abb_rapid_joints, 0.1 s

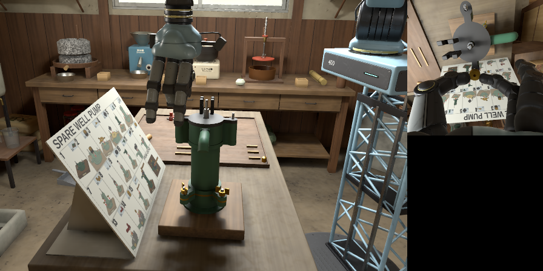R joints -51 49 -49 90 41 60 -73, 749 245 1171, 0 0 -100, 45 89 0, 17, tips 0 -22 158, 30 95 176, 0 18 160, -30 95 176. Torso joints 706. Base. Camera 859 985 1392, -21 -90 -37, -98 21 2
MoveAbsJ [-51.1,49.3,-49.1,90.4,41.2,59.9,-72.8], vmax, fine, tool0;
g_MoveTo 17.1;
Set_thumb [0.0,-22.0,158.2];
Set_index [30.3,94.9,176.3];
Set_middle [0.0,18.4,160.3];
Set_ring [-30.3,95.1,176.0];
Set_torso [706.5];
Set_base [0.0,0.0,0.0];

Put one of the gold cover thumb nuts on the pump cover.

MoveAbsJ [-51.0,49.4,-48.9,90.4,41.2,59.8,-72.8], vmax, fine, tool0;
g_MoveTo 2.5;
Set_thumb [0.0,-17.1,155.8];
Set_index [30.3,94.8,176.4];
Set_middle [0.0,10.5,156.8];
Set_ring [-30.3,94.7,176.2];
